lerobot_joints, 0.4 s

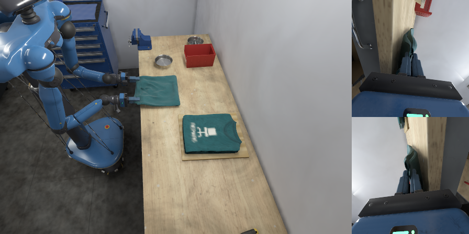R joints -34 -24 122 -69 -38 -22, 474 -104 928, 99 -2 -11, -11 0 -99, 9. L joints -31 -24 122 -64 -33 -26, 479 104 928, 99 -2 -11, 11 0 99, 7. Torso joints 627. Base. Camera 582 -1033 1991, 10 57 -81, 99 -14 3
{"right_j1.pos": -34.1, "right_j2.pos": -23.8, "right_j3.pos": 122.0, "right_j4.pos": -68.7, "right_j5.pos": -38.1, "right_j6.pos": -22.1, "right_grip.pos": 9, "left_j1.pos": -31.1, "left_j2.pos": -23.8, "left_j3.pos": 122.2, "left_j4.pos": -64.4, "left_j5.pos": -33.2, "left_j6.pos": -26.0, "left_grip.pos": 8, "t1.pos": 626.6, "forward.pos": 0.0, "left.pos": 0.0, "turn_left.pos": 0.0}

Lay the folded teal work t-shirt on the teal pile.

{"right_j1.pos": -32.1, "right_j2.pos": -21.1, "right_j3.pos": 127.7, "right_j4.pos": -55.2, "right_j5.pos": -41.4, "right_j6.pos": -37.3, "right_grip.pos": 5, "left_j1.pos": -29.2, "left_j2.pos": -21.1, "left_j3.pos": 127.9, "left_j4.pos": -49.1, "left_j5.pos": -37.7, "left_j6.pos": -42.5, "left_grip.pos": 5, "t1.pos": 626.6, "forward.pos": -0.1, "left.pos": 0.0, "turn_left.pos": 0.0}
